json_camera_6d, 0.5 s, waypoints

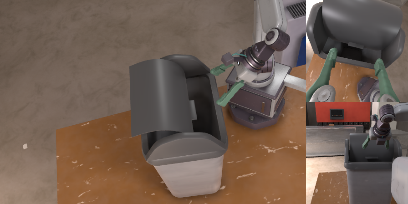R 193 -45 1057, -56 51 65, -5 -81 59, 100. Camera 1349, -18 -57 -80
{"arm": {"position": [0.193, -0.045, 1.057], "rotation": [-0.830, -0.294, -0.474, -0.052, -0.806, 0.590], "gripper": 0.100}}

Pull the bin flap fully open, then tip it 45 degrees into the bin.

{"done": true}
